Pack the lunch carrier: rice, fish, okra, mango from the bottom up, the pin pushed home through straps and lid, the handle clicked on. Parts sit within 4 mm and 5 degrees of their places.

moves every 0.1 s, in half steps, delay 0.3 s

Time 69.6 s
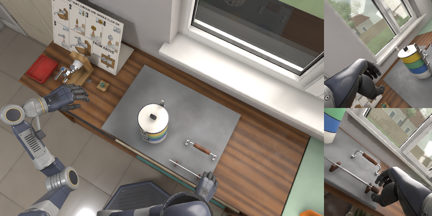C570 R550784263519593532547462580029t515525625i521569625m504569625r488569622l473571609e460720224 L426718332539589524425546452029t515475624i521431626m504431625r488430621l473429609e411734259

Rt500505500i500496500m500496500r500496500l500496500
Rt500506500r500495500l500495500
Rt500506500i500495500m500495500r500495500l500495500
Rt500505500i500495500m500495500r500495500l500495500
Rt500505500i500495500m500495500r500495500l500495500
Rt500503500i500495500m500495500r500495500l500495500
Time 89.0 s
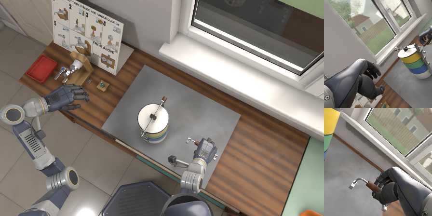C570 R548768298516595527548469582016t516532625i521562626m504563625r488559621l472559609e510730186 L426718332539589524425545452029t515475624i521431626m504431625r488430621l473429609e411734259

R462406514502466499500
R463404516502466499500
R461406516500466500500
R461408516500466500500
R462420514500468500500
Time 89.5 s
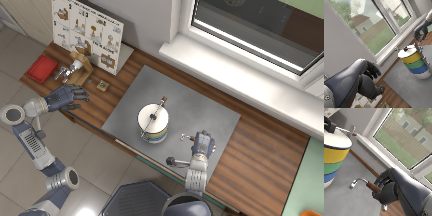C570 R539746302508595530524469592015t516532625i521562626m504563625r488559621l472559609e523735191 L426718332539589524425546452029t515475624i521431626m504431625r488430621l473429609e411734259

R473450508500478500500
R490482501t498517494r500498499
R501496496500498500500
R503498495
hold
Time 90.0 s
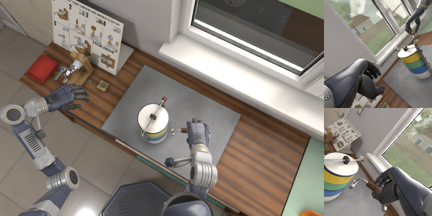C570 R530727306501595532499468595015t516532625i521562626m504563625r488559621l472559609e519746218 L426718333538589524425545452029t515475624i521431626m504431625r488430621l473429609e411734259

R498500501
R494492506500492500500
R488484510500482500500
R482476516500476500500
R477472522500470500500
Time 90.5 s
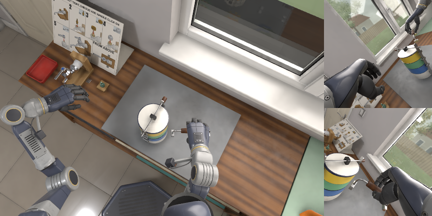C570 R530726306500595532498468595016t515532624i521562626m504563625r488560621l472559609e517747222 L426718332539589524425545452029t515475624i521431626m504431625r488430621l473429609e411734259

R476470522500466500500
R473470521500466500500
R471472520500468500500
R468472518503468501500e525486553
R465474515503466501500e554494527
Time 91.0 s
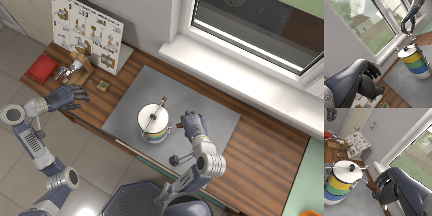C570 R525720311493595531475468592016t515532624i521562626m504563625r488560621l472559609e510746247 L426718332538589524425545452029t515475624i521431626m504431625r488430621l473429609e411734259

R464480513500466500500e558494520
R460482512500466500500e544492520
R455484512501466502500e530490522
R450484509501466502500e517490522
R446486508501466502500e509488522
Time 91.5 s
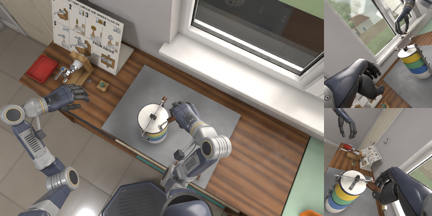C570 R515714316484595528448468579016t515532624i521562626m504563625r487560621l472559609e517742261 L426718332539589524425546452029t515475624i521431626m504431625r488430621l473429609e411734259

R445488507502466499500e512490519
R445490507502468499500e518490517
R458500505501474502500e519496507
R470510503501482502500t500517494i499489496m501495498e515502493
R483510499501490502500e508504491
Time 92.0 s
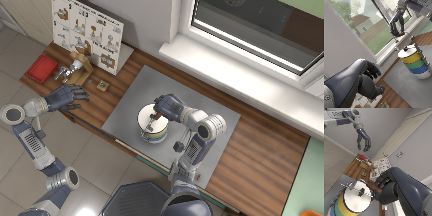C570 R501710319476595521425468557016t515532624i521562626m504563625r487560621l472559609e523739268 L426718332539589524425545452029t515475624i521431626m504431625r488430621l473429609e411734259

hold
hold
L499498498
hold
R499506498501502497500
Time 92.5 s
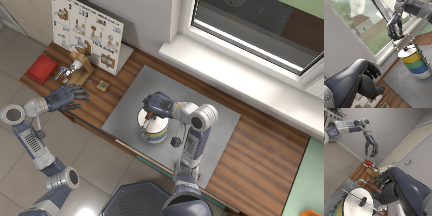C570 R494712321472594517417467545016t515531624i521561625m504563625r488560621l472559609e526739268 L426718332538589524425545452029t515475624i521431626m504431625r488430621l473429609e411734259

R499512496501504496500
R499512496501504497500
R499508496
R499508498
R499508498
R499506498
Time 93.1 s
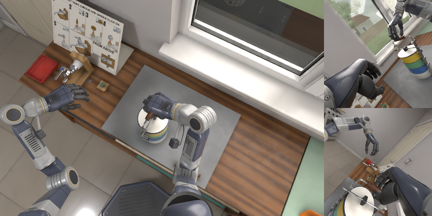C570 R494714321474595518418468547016t515531624i521561625m504563625r488560621l472559609e526740265 L426718332538589524425545452029t515475624i521431626m504431625r488430621l473429609e411734259

hold
hold
R501506496
R501512496501500502500t503527489i499485494m500493497
R501516497t505538481i499479491m500490495r501495498
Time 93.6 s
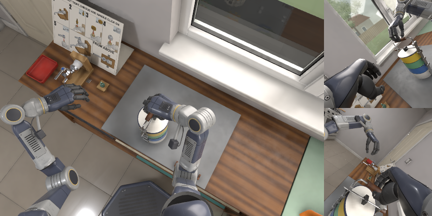C570 R494716321474595518418468547016t515531624i521561625m504563625r488560621l472559609e525741263 L426718332538589524425545452029t515475624i521431626m504431625r488430621l473429609e411734259

R501520497t505539481i499478491m500489495
R499528498t504537482
R499534498t505538481i498478491r500495499
R497534499r500496499
R498530501
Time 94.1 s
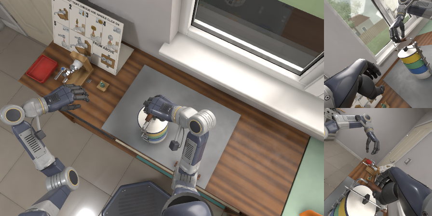C570 R494717320473594520418466547014t515533624i521562625m504563625r488561621l472559609e525742261 L426718332538589524425546452029t515475624i521431626m504431625r488430621l473429609e411734259

R499520503
R499510503
R499500503
R498492501
R498492501
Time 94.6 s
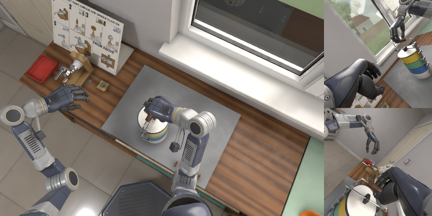C570 R494718320472594521418466546014t514534623i518563625m503564625r487562622l472559609e525742260 L426718332539589524425546452029t515475624i521431626m504431625r488430621l473429609e411734259

hold
hold
hold
R501498496500500500500
hold
